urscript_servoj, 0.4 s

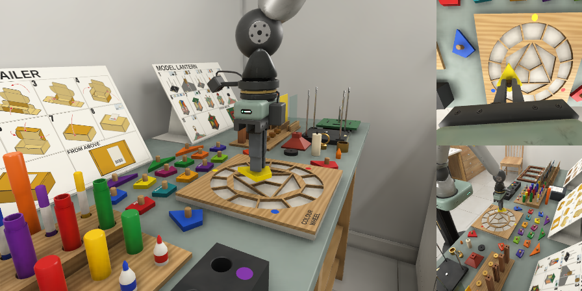R joints 13 30 23 120 -21 33 21, 472 45 859, 0 0 -100, 6 -100 0, 11. Torso joints 504. Base. Camera 284 486 1040, 50 -81 -29, -86 -52 -3
servoj([0.2297, 0.5309, 0.3980, 2.0975, -0.3681, 0.5792, 0.3654])
rq_move(230)
set_torso([0.504])
set_base([0.000, 0.000, 0.0000])

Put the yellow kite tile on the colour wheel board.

servoj([0.3214, 0.6208, 0.3708, 1.9834, -0.3772, 0.6065, 0.2481])
rq_move(255)
